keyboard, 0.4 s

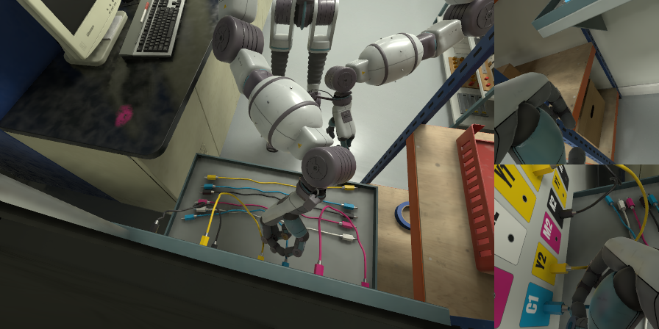R 47 637 83, 11 67 -74, -84 46 29, 0, tips 25 46 134, 28 63 135, 9 56 79. L 288 836 522, 0 100 0, -34 0 94, 17, tips 24 -32 133, 26 -84 135, 9 -55 93. Base. Camera 1539, -7 88 46, 100 7 0

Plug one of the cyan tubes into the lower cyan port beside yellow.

R> d1 w2
